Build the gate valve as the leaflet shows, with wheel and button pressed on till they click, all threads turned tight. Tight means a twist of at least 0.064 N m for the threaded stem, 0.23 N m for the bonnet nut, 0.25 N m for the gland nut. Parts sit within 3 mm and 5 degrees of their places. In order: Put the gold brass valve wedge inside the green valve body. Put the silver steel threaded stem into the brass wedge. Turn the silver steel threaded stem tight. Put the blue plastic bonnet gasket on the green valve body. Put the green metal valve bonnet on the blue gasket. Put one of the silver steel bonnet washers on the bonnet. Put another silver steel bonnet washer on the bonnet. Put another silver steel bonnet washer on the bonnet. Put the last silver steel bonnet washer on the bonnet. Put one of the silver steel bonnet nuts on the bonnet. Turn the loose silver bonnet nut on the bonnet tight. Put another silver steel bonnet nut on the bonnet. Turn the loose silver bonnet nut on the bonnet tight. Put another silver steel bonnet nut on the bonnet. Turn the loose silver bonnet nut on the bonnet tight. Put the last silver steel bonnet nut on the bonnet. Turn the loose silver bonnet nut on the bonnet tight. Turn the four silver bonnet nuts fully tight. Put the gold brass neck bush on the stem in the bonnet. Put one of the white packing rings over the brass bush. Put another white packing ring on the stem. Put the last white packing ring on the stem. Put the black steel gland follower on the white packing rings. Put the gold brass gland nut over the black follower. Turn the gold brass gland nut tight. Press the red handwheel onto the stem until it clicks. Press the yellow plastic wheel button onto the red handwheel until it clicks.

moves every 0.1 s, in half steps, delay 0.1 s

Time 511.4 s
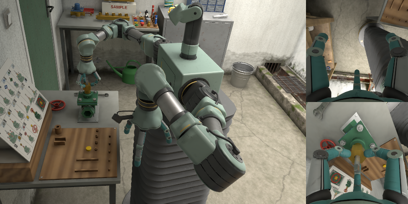C535 R430694558497600501544502410034t500475632i522513632m480514633e469634618 L507648407500600500427500568142t500582647i571459647m429459647e549611355

R503498501500546500500t500510495i484491489m513494494e497500499
R503498501499546498500t500509495i485492490m512495494
R503498501497546499500m512494494
R503498501498546501500t500508496m511494495
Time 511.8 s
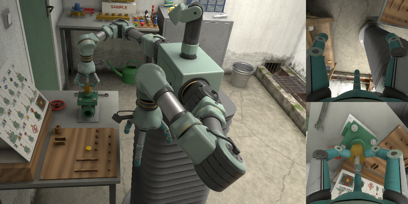C535 R430694558497600501516502401034t500475632i522513632m480515632e469635618 L507648407500600500427500568142t500582647i571459647m429459647e549610355

R503498501498546501500
R503498501498548501500
R503498501497548499500t500509495m512494494
R503498501497546499500t500508495i488493491
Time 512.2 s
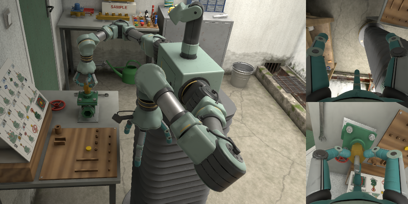C535 R430694558496600501483500401033t500475632i521513632m480515633e469636618 L507648407500600500427500568142t500582647i571459647m429459647e549611355

R503498501498544501500
R503498501500530500500i487492491m512493493
Rt500508496i488493492m511493494
hold
